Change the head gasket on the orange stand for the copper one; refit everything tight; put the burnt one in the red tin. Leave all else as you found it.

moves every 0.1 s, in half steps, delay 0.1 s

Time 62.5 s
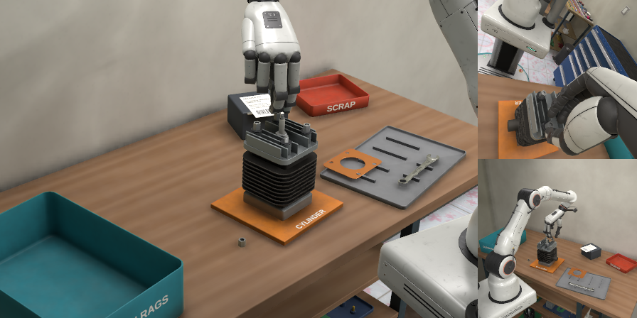C529 R524669612500600500519500402017t521547677i533586678m508586677r486557594l470555584e581584569

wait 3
R502498498
R501498496
hold
hold
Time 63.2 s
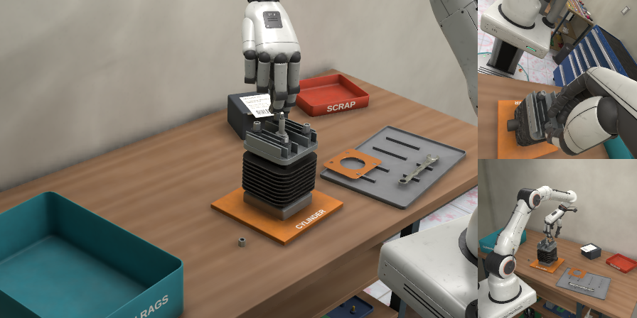C529 R524668612499600500519500402017t521547677i533586678m508586677r486557594l470555584e581584569

R504498499
hold
R504502499t500501500i500499500
R502510500t500505499i500497500m500499500r500500498l500500499
R502514500t500501500i500499500m501500500r499500500l501500500
R502516500t500504499i500498499m500498499r500500499l500500499
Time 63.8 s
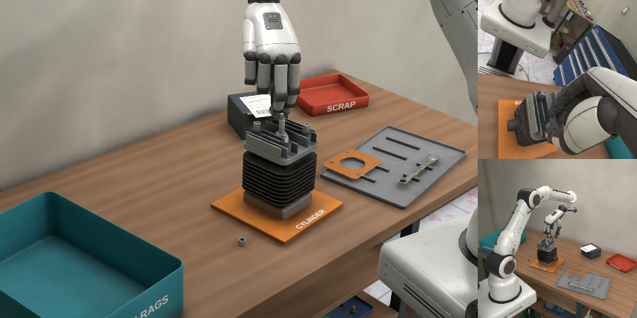C529 R524670612500600500519500402015t521549676i533585678m508586677r486557594l470555584e581584569

R504514497498498500500t500500501i500498500m500499501r500500501l500500501
R504512499t500503500i500496500m500497501
R504508499500500500500m501498501
Rt500504500i500495500m501496501
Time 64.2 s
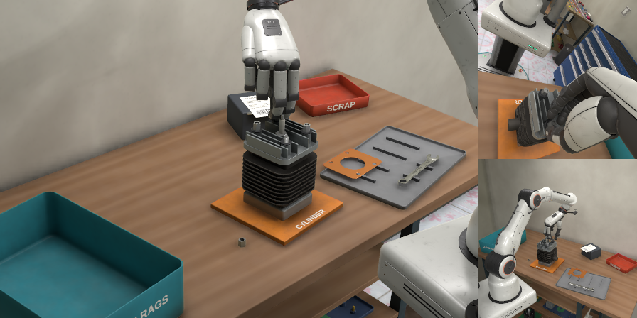C529 R524673612500600499520499402010t521551677i533582678m508582677r486557594l469555584e580585570

R504500499t500504500i500495500m500496500
Rt500499500i500499500m500501500
R502500500502480500500t501504499i500499499m500499499r500500499l501500499
R502500500502444500500t501508497i499498498m500497498r500500496l501501496
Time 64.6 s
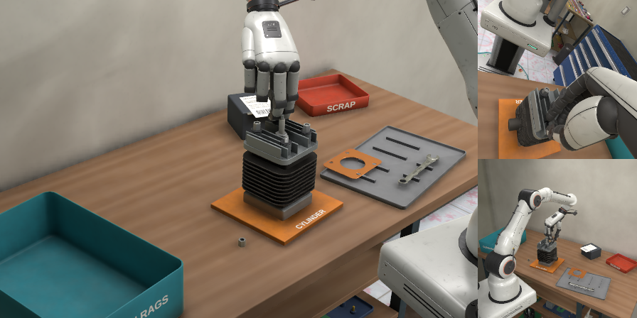C529 R524673612500600499519499402004t521553677i534578678m509579678r486557594l469555585e580585570

R504500497502416500500t501510497i499496498
R503500495502402500500i499495498r500500496l501501496
R503500495502396500500t499509497i499494498m500499500r500500496l501501496
R503500495504394497500i499495499r500500496
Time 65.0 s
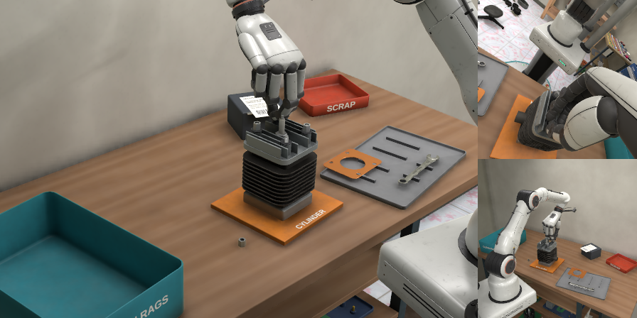C529 R524673612499600499568500426001t522554676i534578677m509576676r486557590l470556581e574587566

R503498495504390497500t500510497r500501496l500501497
R503498495504390497500r500501496l500501497
R503498495502390498500
R504498497502390500500r500501496l500501497
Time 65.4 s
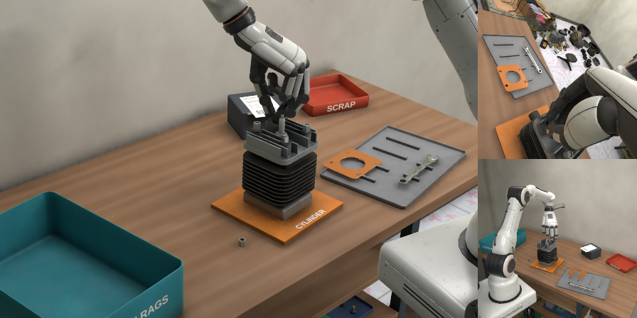C529 R524673611499600499600501509001t522554676i534577678m508575676r486558584l470558576e577577551

R506498497502390500500
R506498497504392501500
R506498497504396501500r499502498l500501498
R506498497502398502500
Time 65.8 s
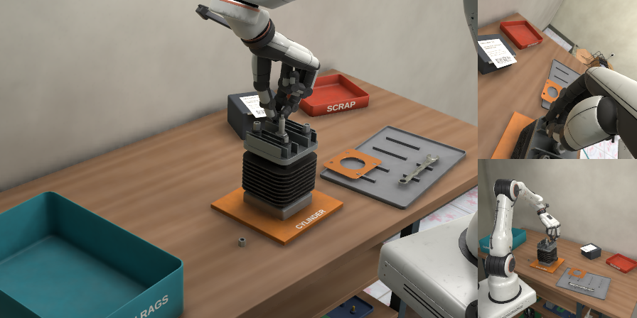C529 R524673611500600499562501578001t522554676i534577678m508576677r486558581l469559573e595567538

R506498497502400502500t500507498i499497499m500499500r500501499l500500499
R506498499502408502500t500501500i500499500m500499500r500499501l500499501
R506496499502424502500t500499500i500501500m500501500
R504492499503460504500t500498500i500501500m500502500r500499501
